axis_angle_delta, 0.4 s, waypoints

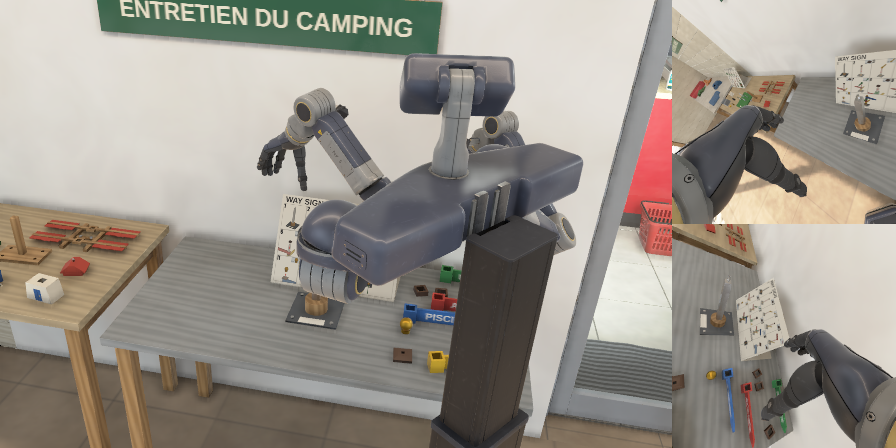R 380 -472 1212, 0 0 -100, 100 0 0, 96, tips 15 -12 123, 21 106 124, 4 106 125, -13 107 122, -28 104 102. L 510 -10 1315, 0 0 -100, -100 0 0, 96, tips 15 12 123, 21 -106 124, 4 -106 125, -13 -107 122, -28 -104 102. Base. Camera -589 802 1938, 66 -58 -48, -65 -76 3

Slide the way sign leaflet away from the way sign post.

right position: 0.0 -0.1 0.0
left position: 0.0 -0.1 0.0; rotation: -0.41 -0.91 -0.04 0.1
base: 10.3 -0.5 -10.7
